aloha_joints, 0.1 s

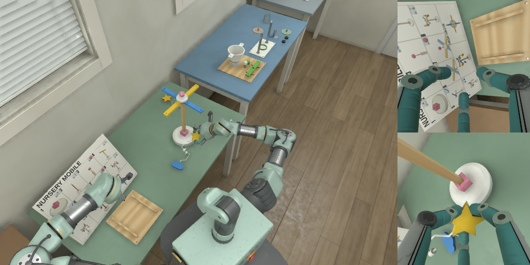R joints 44 70 -49 115 -145 65 4, 554 -364 131, 68 14 -72, -64 -35 -68, 31, tips 0 -11 148, 14 10 149, -36 21 147. L joints 119 45 -104 127 -121 93 -95, 471 178 277, 42 -3 -91, -79 -50 -34, 46, tips 0 31 147, 27 -15 147, -27 -16 147. Torso joints 276. Base. Camera -126 235 1298, 46 -41 -79, -67 -74 0
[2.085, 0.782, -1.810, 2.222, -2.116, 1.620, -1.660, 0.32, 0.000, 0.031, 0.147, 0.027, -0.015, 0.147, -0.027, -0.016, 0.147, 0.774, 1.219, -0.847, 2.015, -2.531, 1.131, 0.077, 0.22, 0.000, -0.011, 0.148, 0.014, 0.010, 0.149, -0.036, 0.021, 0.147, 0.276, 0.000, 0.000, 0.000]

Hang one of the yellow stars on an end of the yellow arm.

[2.085, 0.782, -1.810, 2.221, -2.116, 1.621, -1.660, 0.32, 0.000, 0.031, 0.147, 0.027, -0.015, 0.147, -0.027, -0.016, 0.146, 0.653, 1.267, -0.748, 1.982, -2.484, 0.953, 0.275, 0.12, 0.000, -0.006, 0.145, 0.009, 0.005, 0.147, -0.032, 0.018, 0.146, 0.276, 0.000, 0.000, 0.000]
